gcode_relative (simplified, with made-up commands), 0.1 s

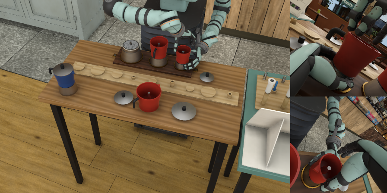R 377 128 924, 0 0 -100, -76 65 0, 75, tips 13 -5 104, 18 83 106, 3 83 106. L 374 132 837, 54 -81 -20, -83 -56 0, 52, tips 13 -7 105, 18 -71 105, 4 -74 106. Base. Camera 1501 292 1788, -66 -20 -73, -28 96 -1

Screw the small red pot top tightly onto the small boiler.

T1 G91 G1 X0.1 Y0.3 Z-1.9 A0.2 B-0.4 C8.9 S75.4
T2 G91 G1 X0.0 Y0.4 Z0.0 A0.0 B0.0 C0.0 S37.6
